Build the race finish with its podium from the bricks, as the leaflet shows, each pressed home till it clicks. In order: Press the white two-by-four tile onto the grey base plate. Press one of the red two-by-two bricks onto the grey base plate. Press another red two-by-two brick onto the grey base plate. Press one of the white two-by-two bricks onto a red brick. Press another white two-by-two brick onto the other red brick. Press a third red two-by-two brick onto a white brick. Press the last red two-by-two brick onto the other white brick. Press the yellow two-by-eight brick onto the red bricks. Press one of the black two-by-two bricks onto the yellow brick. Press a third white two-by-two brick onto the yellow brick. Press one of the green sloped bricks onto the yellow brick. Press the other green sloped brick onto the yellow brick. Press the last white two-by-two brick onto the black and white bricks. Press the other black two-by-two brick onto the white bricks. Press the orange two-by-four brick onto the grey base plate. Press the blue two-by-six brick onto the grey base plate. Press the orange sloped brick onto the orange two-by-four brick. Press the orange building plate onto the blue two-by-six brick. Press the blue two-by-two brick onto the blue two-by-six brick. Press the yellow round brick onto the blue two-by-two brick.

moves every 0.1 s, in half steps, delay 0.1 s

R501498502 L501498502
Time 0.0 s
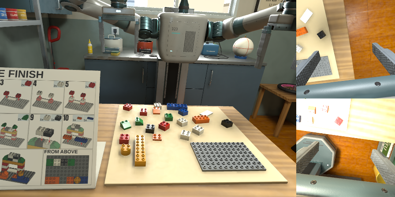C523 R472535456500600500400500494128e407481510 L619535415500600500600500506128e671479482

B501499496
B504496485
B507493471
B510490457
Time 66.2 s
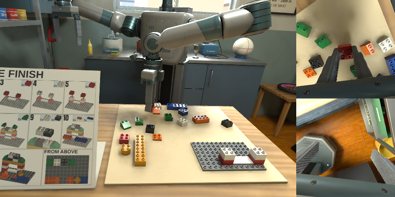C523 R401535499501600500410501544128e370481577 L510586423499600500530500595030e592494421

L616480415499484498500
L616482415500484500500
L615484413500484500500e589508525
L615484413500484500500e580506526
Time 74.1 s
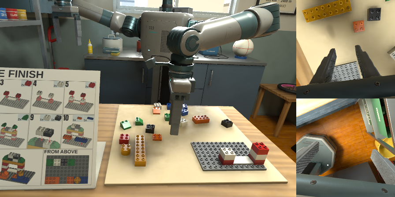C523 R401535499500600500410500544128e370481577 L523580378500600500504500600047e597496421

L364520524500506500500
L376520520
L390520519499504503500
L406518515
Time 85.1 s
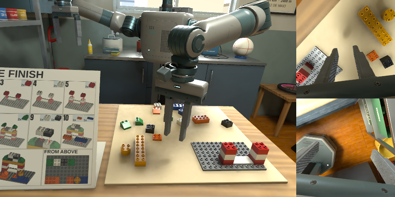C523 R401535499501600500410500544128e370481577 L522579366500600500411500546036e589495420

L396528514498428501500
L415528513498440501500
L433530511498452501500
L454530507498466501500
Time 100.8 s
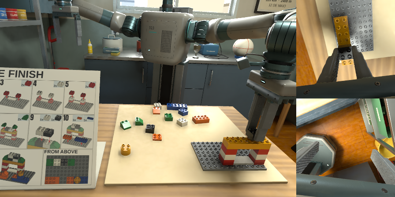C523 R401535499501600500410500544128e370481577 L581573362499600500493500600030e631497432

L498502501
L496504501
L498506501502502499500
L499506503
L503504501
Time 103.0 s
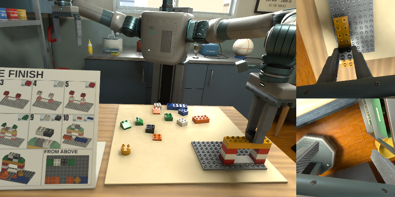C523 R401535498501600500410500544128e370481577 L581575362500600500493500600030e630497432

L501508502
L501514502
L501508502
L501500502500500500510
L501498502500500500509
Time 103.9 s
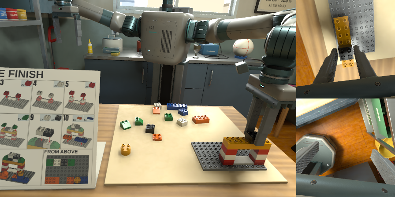C523 R401535498501600500410500544128e370481577 L581576362500600500493500600039e630497432

L498464504500500500508
L490450514500496500500
L478448532500492500500
L460462558500484500500
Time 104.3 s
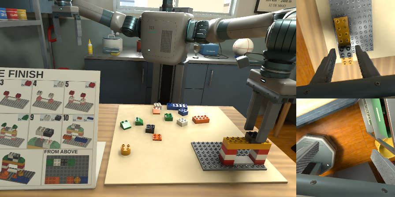C523 R401535498501600500410500544128e370481577 L581571363500600500493500600047e630495432

L442480582500478500500
L430502600500472500500e506486506
L423516607500470500500
L420526611500470500500
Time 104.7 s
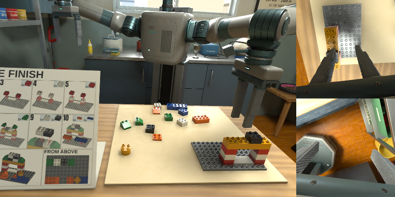C523 R401535499501600500410500544128e370481577 L573567373500600500482500598047e633493434

L420532611501470502500
L422538610503470501500
L423542607503470501500e470500484
L425544603503472501500e466500482
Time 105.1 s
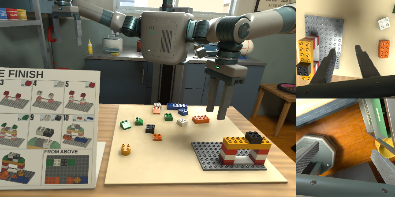C523 R401535499501600500410500544128e370481577 L560572391501600499466501594047e632492434

L432544596501474502500e463500481
L441544585501476502500e463504481
L449542575501480502500
L457540562501484502500
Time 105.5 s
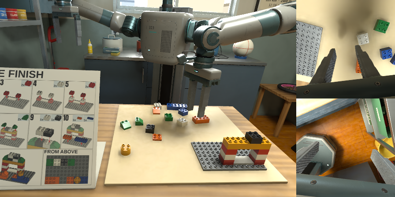C523 R401535499501600500410500544128e370481577 L548579406501600499452501588047e627492431

L466538549501488502500
L477536534501492502500
L487530521501494502500
L495520511
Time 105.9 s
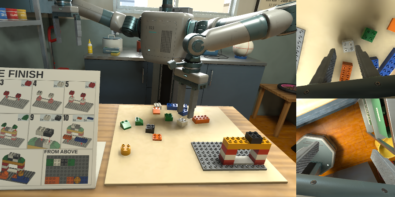C523 R401535499501600500410500544128e370481577 L542586414500600500445500584047e622494429

L499510506
hold
hold
hold
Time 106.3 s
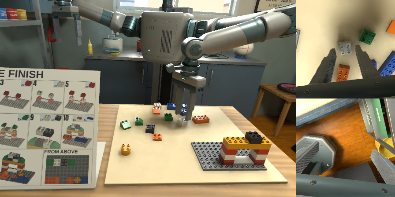C523 R401535499501600500410500544128e370481577 L541589416500600500444500583047e621495428

L501522502
L501540502
L501546502
L501536502
L501520502
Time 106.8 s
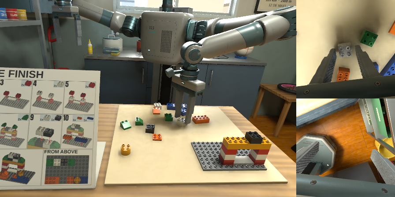C523 R401535499501600500410500544128e370481577 L541594416500600501444500583047e620497427

hold
hold
hold
L501498502500500500471
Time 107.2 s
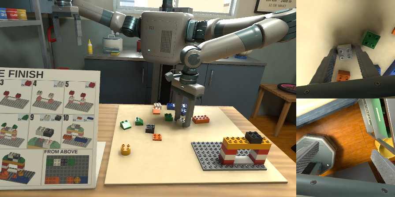C523 R401535499501600500410500544128e370481577 L541596416500600500444500583047e620499427

hold
hold
hold
L502496499
L504484495500502500500e498488501
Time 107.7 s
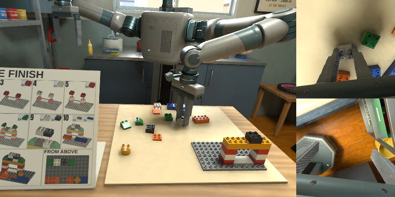C523 R401535499501600500410500544128e370481577 L541596416500600500444500583031e620499427

L508468487500504500500
L518454473500508500500
L529446457500512500500
L539438436500518500500
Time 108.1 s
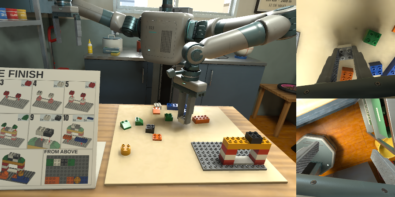C523 R401535499501600500410500544128e370481577 L543591413500600501446500584031e621497428

L548434420500524500500
L556432407499526498500
L560432399499528498500e521482513
L562434396497530499500e510484508
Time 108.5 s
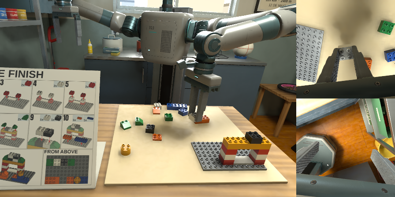C523 R401535499501600500410500544128e370481577 L550581400500600501457499590031e627494431

L563436393497530499500e506486506
L565442392500530500500e496488501
L565446392499530498500
L561456397499530498500
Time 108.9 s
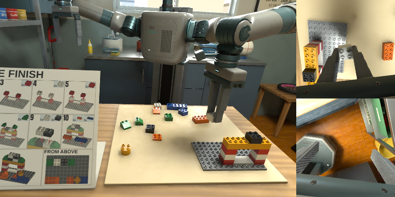C523 R401535499501600500410500544128e370481577 L560571382500600501473499596031e629492432

L556466404497528499500
L550482416497524499500
L543498428497522499500
L530520451
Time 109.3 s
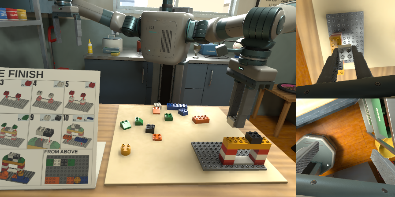C523 R401535499501600500410500544128e370481577 L570567365500600501489499599031e625492430

L518534473
L508536490
L503530498
L503518501
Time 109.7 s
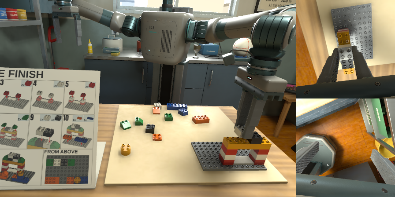C523 R401535498501600500410500544128e370481577 L572572362500600500493500600031e624495429

L501508502
hold
hold
hold
L502500503500502500500
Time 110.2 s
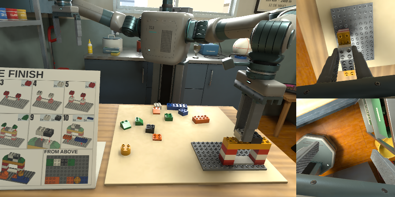C523 R401535499501600500410500544128e370481577 L572573362500600500493500600031e624496429

L505502504
L508504504
L507506503
L506506501
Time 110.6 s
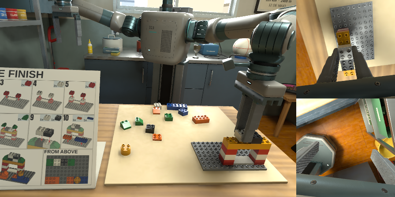C523 R401535499501600500410500544128e370481577 L573574362500600500494500600031e624496429

L503506501
L503510501
L501514502
L501522502
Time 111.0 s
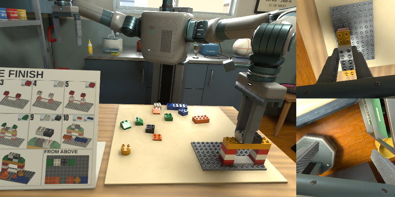C523 R401535499501600500410500544128e370481577 L573575362500600500494500600031e625496429

L501528502
hold
L501520502
L501508502
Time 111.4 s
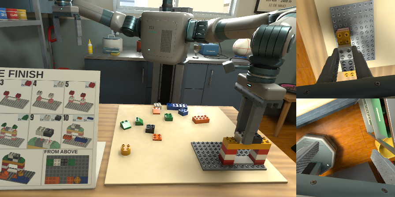C523 R401535499501600500410501544128e370481577 L573576362500600500493500600031e624497429

L501496502
L502492503
hold
L502492503500500500500
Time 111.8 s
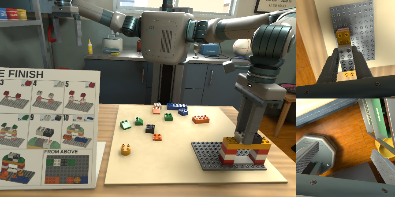C523 R401535498501600500410500544128e370481577 L573576362500600500494500600031e625497429

hold
hold
hold
hold
L498508501
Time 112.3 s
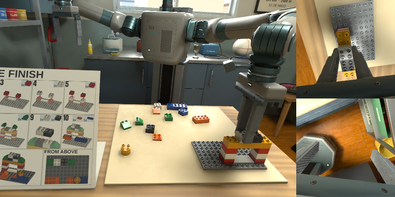C523 R401535499501600500410500544128e370481577 L573575362500600500494500600031e625497429

L499516503
L501508502
L501498502500500500510
L501498502500500500508
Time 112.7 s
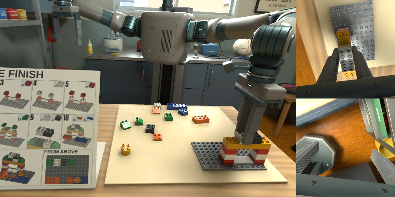C523 R401535499501600500410500544128e370481577 L573576362500600500494500600031e625497429

hold
hold
L501492502
L501478502e492486498
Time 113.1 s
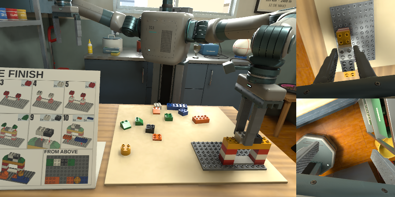C523 R401535498501600500410500544128e370481577 L573576362500600500494500600039e625497429

L498464504500500500508
L484452513
L467452527
L441464545
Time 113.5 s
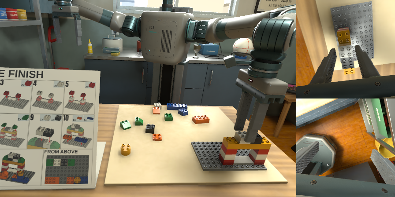C523 R401535498501600500410500544128e370481577 L573571362500600500493500600047e625494430

L417482560
L399496572500498500500
L390506576e457486486
L388512580e450488483
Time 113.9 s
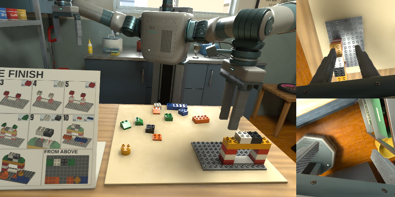C523 R401535499501600500410500544128e370481577 L561568370500600500493500600047e622492429

L388518580e444492482
L387522583e439494481
L389526582e433498480
L388526580501498502500e426498480
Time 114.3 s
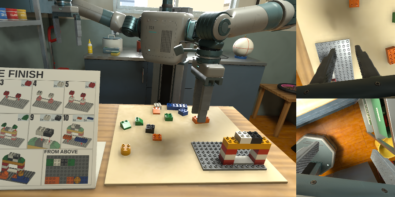C523 R401535499501600500410500544128e370481577 L540571384501600499492501600047e612489426

L388528580e422500480
L389530579
L392534580
L396534575
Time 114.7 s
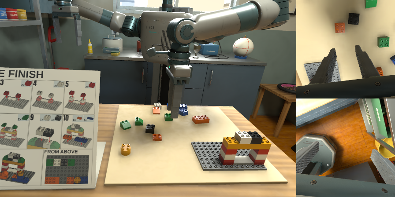C523 R401535499501600500410500544128e370481577 L524575395501600500492500600047e602489423

L403534570
L414534562
L424534556501498502500e423512494
L437532547
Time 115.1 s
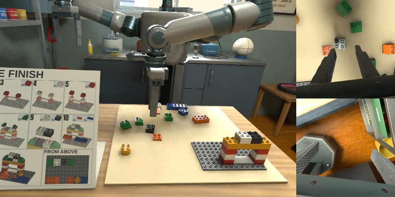C523 R401535499501600500410500544128e370481577 L508581406501600500492500600047e589491421

L451530538
L467530527
L481528515
L491518508
